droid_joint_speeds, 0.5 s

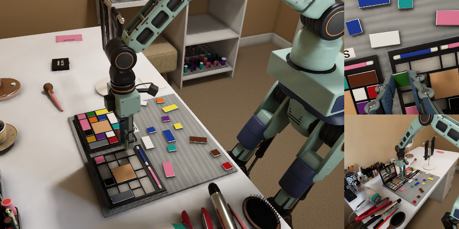R joints 10 57 5 79 -6 46 -7, 608 -75 67, -2 0 -100, -6 100 0, 26. Torso joints 367. Base. Camera 831 635 732, -37 -70 -61, -90 43 5

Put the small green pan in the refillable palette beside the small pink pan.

[-0.07, 0.28, -0.03, -0.53, 0.03, 0.25, 0.10, 0.84, 0.000, 0.000, 0.000, 0.000]
